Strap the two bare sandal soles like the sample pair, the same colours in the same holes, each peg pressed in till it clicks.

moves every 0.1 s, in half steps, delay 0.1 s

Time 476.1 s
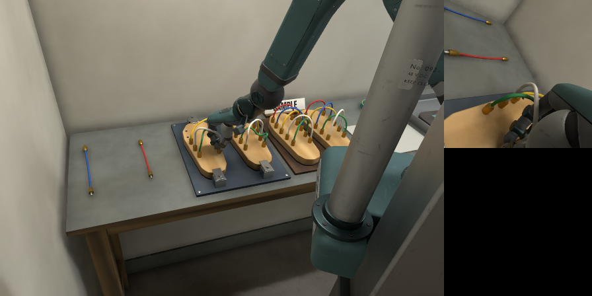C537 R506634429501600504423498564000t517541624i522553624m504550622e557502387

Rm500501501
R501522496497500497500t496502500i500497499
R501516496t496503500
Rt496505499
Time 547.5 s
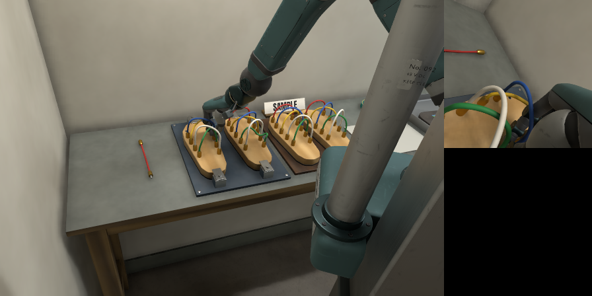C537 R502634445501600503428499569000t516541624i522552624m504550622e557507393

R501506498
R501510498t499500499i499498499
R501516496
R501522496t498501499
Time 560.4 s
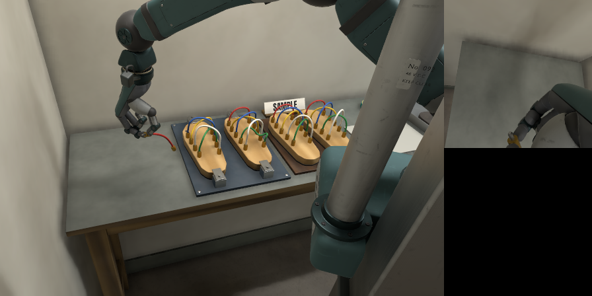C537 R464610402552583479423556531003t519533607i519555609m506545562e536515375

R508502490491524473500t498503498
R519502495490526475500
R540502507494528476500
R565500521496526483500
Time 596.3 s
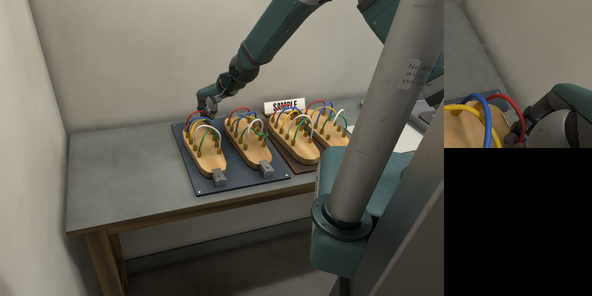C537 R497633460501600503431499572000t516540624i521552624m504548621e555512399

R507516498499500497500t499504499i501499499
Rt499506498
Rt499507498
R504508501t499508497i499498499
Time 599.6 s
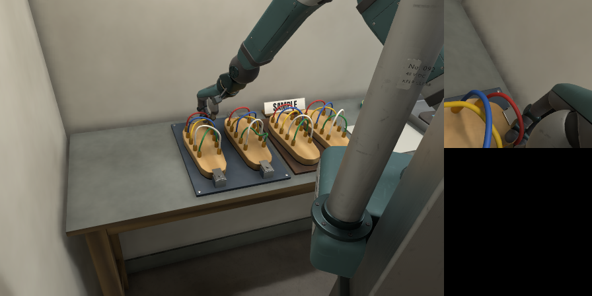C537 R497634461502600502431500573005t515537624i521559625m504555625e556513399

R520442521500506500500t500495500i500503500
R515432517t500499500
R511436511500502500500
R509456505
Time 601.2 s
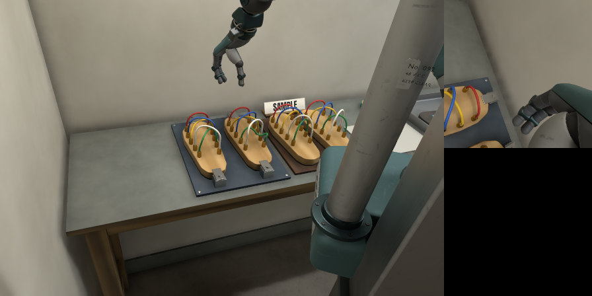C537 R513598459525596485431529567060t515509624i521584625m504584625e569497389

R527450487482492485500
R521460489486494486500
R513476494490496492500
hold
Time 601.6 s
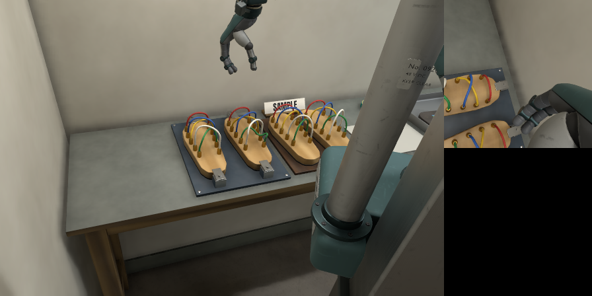C537 R519587456537590476432544558060t515509624i521584625m504584625e571495388

hold
hold
hold
hold
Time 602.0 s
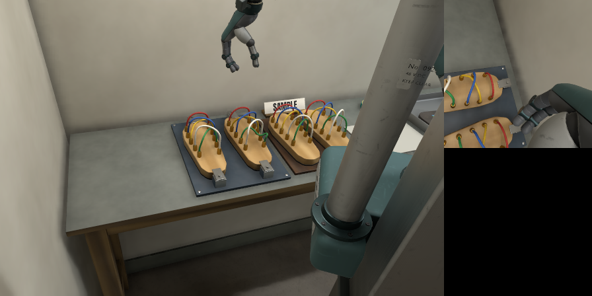C537 R519586456538589474432546557060t515509624i521584625m504584625e570495388

hold
hold
hold
hold
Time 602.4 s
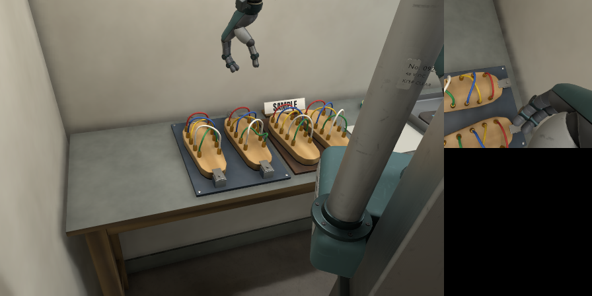C537 R519586456538589474432546557060t515509624i521584625m504584625e570495388

hold
hold
hold
hold
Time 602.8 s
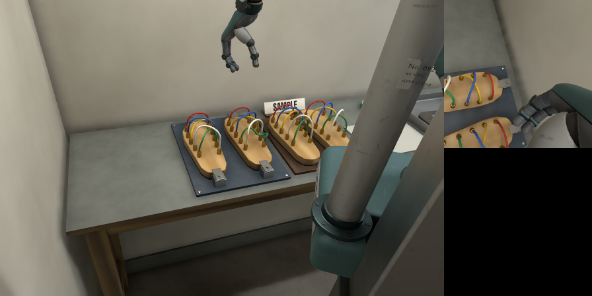C537 R519586456538589474432546557060t515509624i521584625m504584625e570495388

done
